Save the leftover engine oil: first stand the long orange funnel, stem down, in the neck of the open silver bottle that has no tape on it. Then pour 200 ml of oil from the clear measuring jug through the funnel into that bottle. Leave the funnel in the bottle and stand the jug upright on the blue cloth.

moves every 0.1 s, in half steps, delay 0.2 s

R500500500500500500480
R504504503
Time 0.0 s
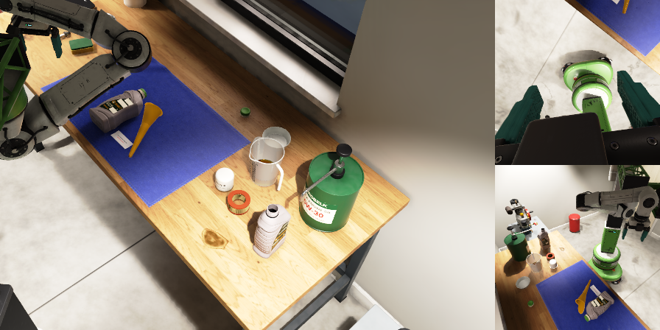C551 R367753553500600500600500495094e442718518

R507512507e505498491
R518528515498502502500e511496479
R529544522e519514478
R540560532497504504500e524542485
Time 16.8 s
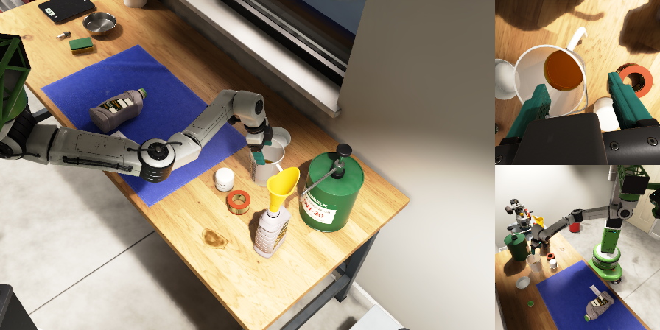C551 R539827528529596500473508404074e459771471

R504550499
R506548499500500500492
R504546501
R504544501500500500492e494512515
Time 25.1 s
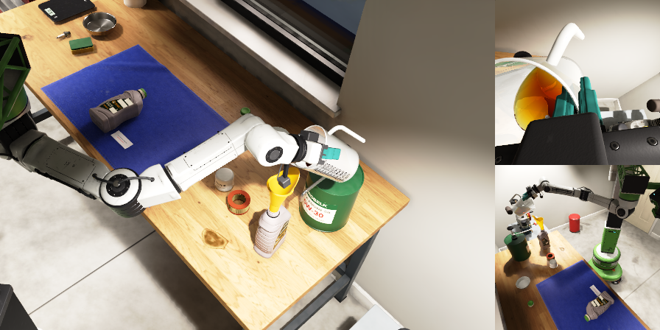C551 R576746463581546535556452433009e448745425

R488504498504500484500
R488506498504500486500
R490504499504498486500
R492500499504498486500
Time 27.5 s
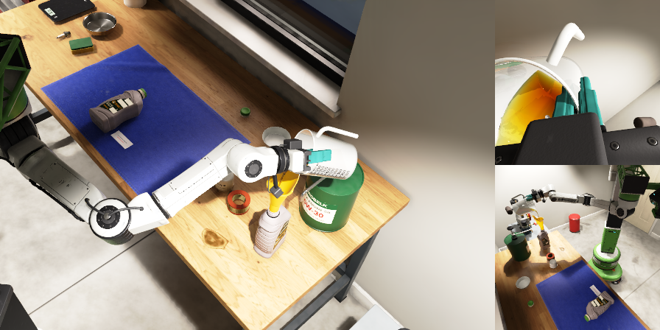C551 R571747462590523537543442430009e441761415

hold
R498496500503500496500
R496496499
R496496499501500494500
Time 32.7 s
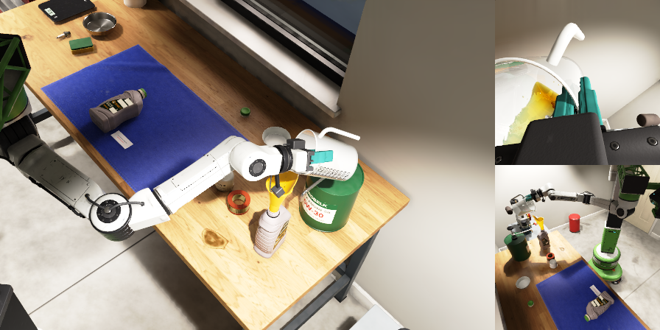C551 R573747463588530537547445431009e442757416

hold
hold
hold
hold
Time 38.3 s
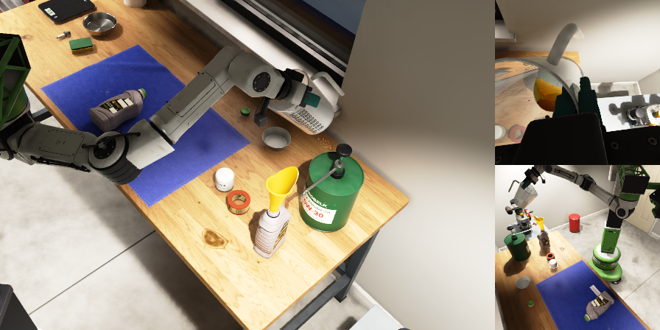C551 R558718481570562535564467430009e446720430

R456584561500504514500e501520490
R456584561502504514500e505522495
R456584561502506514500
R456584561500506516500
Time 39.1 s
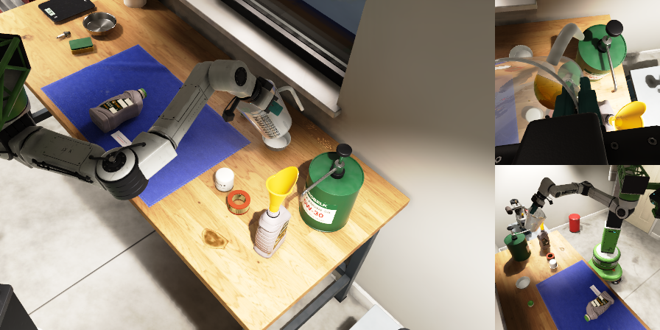C551 R538756507557577529563482425009e449732428

R456584561502506516500e519530527
R454582560502504516500e520534531
R454584560500504514500e520536533
R456584561500506514500e519536537
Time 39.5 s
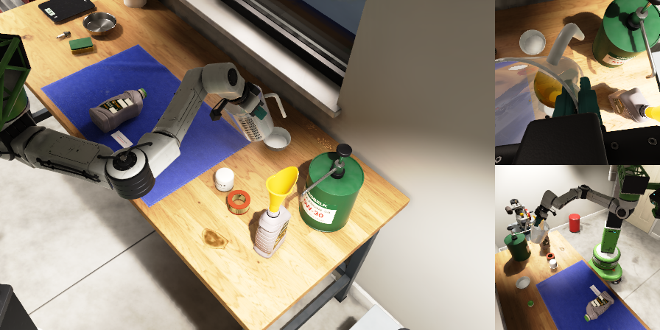C551 R530771519551582527561488422009e451736432

R456582561500506516500e519534541
R454584560500506516500e518538545
R454582560502506514500e515540540
R456582561502504514500e514542544
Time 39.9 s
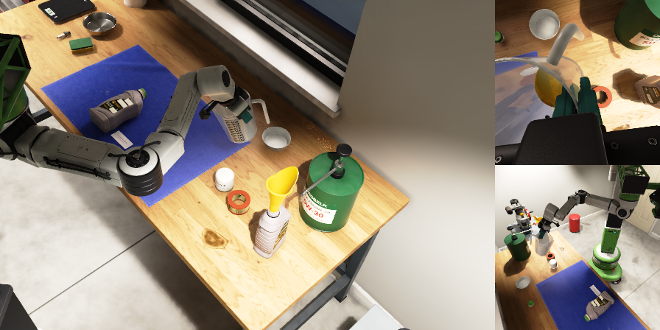C551 R521789532543587525559494420009e455743440

R456582561500504514500e514544550
R456582561500506514500e510544550
R454584558500506514500e507550551
R454580558502506514500e507544555
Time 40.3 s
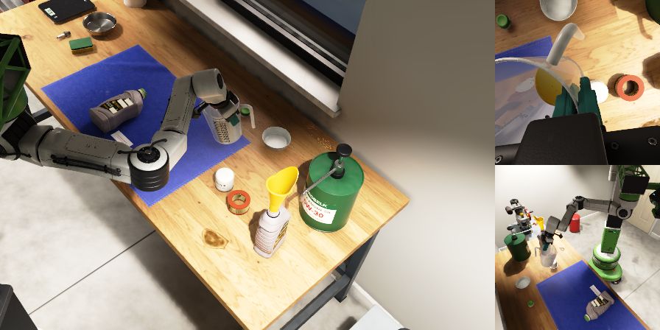C551 R511807545534591523556500417009e458752450

R454584560502506516500
R456582559500504514500
R458580555500504514500
R466578544501504510500e494542548
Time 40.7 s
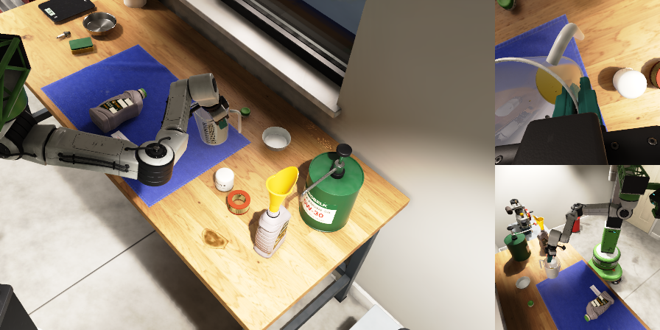C551 R502825557525594522552506415009e460762461

R475572533501504508500
R485562518
R493550509
R497534504
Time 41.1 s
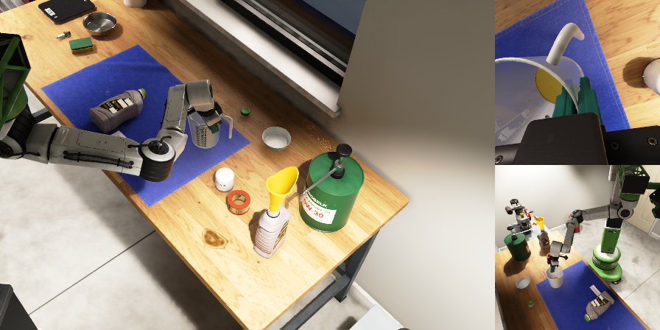C551 R495841566519596521549509413009e458771472

R498522500
R500510500
R500504500
hold
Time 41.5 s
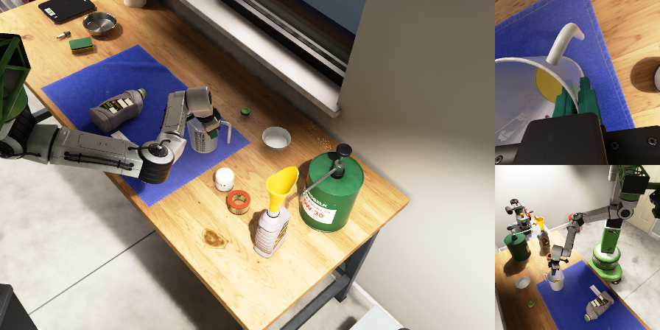C551 R495848567519596521549510413009e457777474

hold
hold
hold
hold
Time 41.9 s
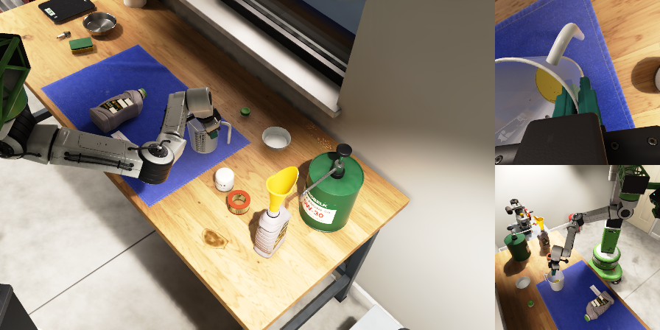C551 R495849567519596522549510414009e457777474

R500500498500500500528
hold
hold
hold
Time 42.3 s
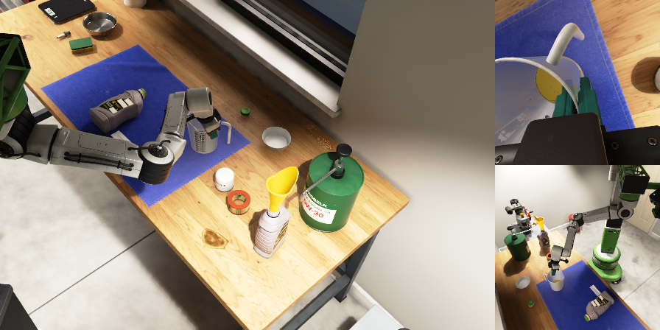C551 R495849567519596522549510414009e457777474

R500500500
hold
hold
hold
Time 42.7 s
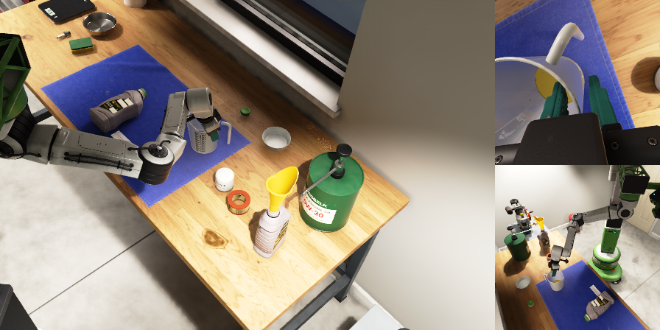C551 R495849567519596522549510413034e457777474

hold
hold
R498486500500500500540
R498470498500500500540e507480493
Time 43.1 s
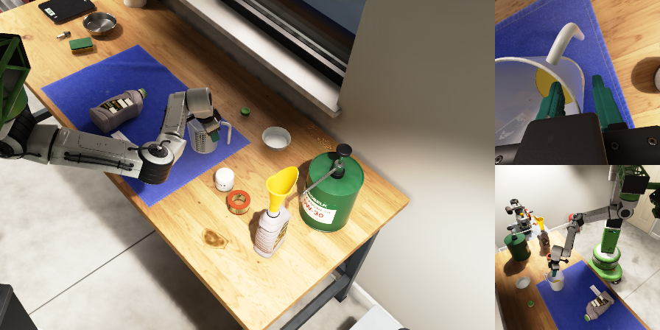C551 R495849567519596522549510414037e457777474

R497446496500500500540e510466487
R495426493500500500540e512456485
R493408493500500500540e512450485
R495404493500500502540e510448485
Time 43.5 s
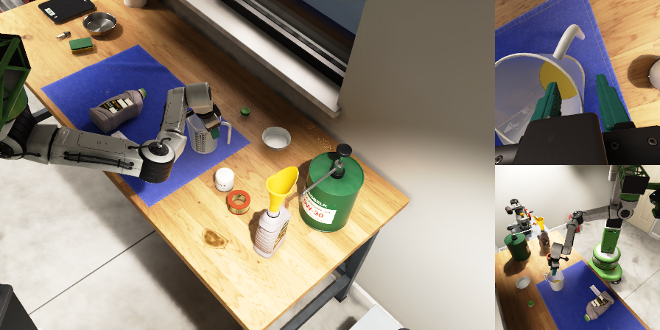C551 R494841566519596522549510414050e458774472

R495406493e508448485
R495416495500500500500e507454493
R495436495e505464495
R496458497
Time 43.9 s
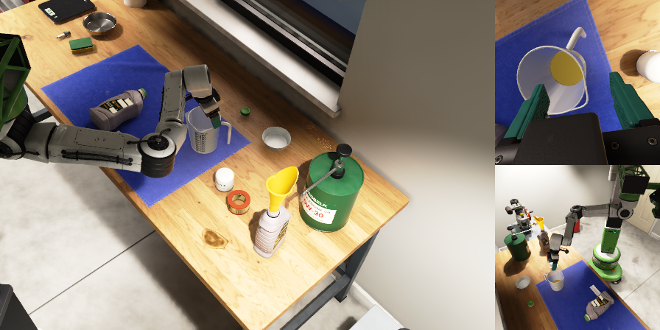C551 R493822565519596522549510414077e460763469

R498480498
hold
hold
hold
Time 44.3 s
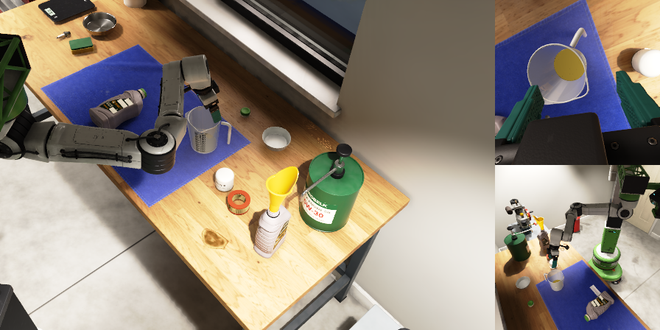C551 R492814564519596522549510413094e461758468

hold
hold
hold
hold
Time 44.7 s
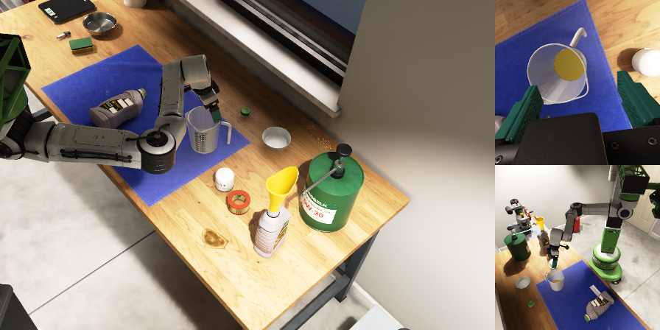C551 R492814564519596522549510413094e461758468

hold
hold
hold
hold
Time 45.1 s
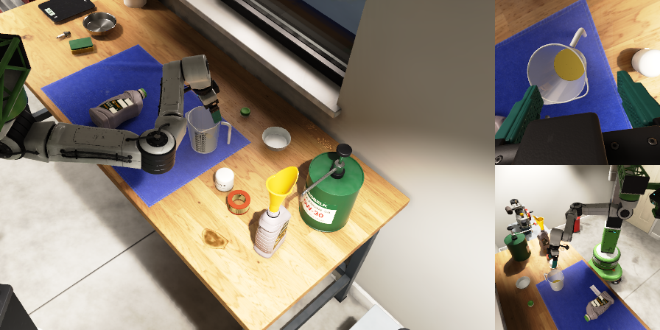C551 R492814564519596522549510413094e461758468

hold
hold
hold
hold
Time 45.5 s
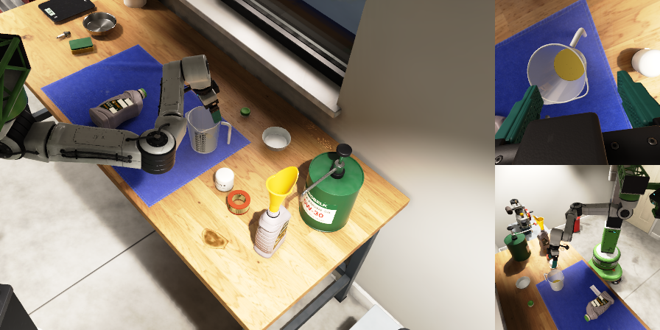C551 R492814564519596522549510413094e461758468

hold
hold
hold
hold
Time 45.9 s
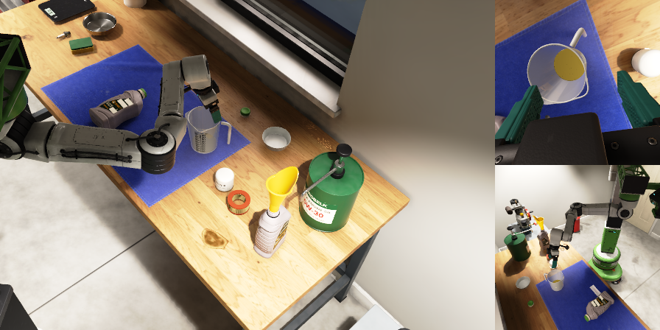C551 R492814564519596522549510413094e461758468

done
